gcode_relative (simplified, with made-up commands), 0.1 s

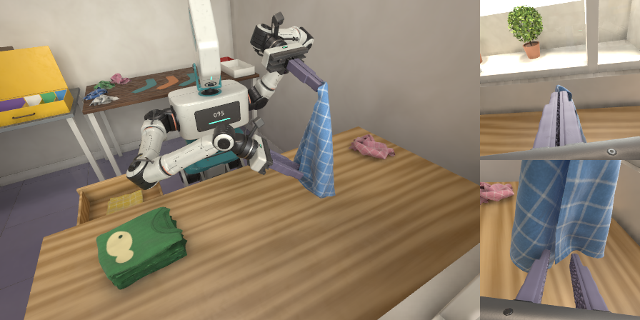R 566 88 978, 34 76 -55, 91 -41 0, 32. L 555 138 1238, 93 10 -34, 10 -99 0, 2. Base. Camera 1015 -308 1450, -74 33 -59, 45 89 -6

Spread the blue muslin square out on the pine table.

T1 G91 G1 X3.1 Y4.2 Z-1.9
T2 G91 G1 X0.0 Y0.0 Z0.0 A0.0 B0.0 C0.0 S0.0
